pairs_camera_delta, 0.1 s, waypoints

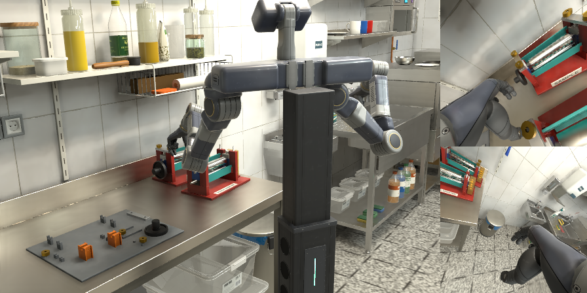R 571 -131 1988, 3 97 26, -35 -23 91, 70, tips 15 4 124, 24 89 126, 6 89 125, -10 41 65, -22 39 59. L -182 34 2119, 3 97 25, 80 12 -58, 67, tips 6 -2 123, 24 -84 125, 6 -85 125, -10 -40 66, -21 -39 59. Base. Camera 768, -3 -97 -26

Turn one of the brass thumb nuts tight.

R: position x=-1 y=+0 z=+1 grip=+1 thumb thumb_x=+0 thumb_y=+0 thumb_z=+0 ring ring_x=+0 ring_y=+0 ring_z=-1 little little_x=+0 little_y=+0 little_z=+0 | L: position x=+7 y=-3 z=+13 rotation rx=+0.0 ry=-0.2 rz=+0.4 grip=-12 thumb thumb_x=+8 thumb_y=-12 thumb_z=+1 index index_x=+0 index_y=+0 index_z=+0 middle middle_x=+0 middle_y=+0 middle_z=+0 ring ring_x=+0 ring_y=+0 ring_z=+0 little little_x=+1 little_y=+0 little_z=-1 | base forward=+0 left=+0 turn_left=+0.0
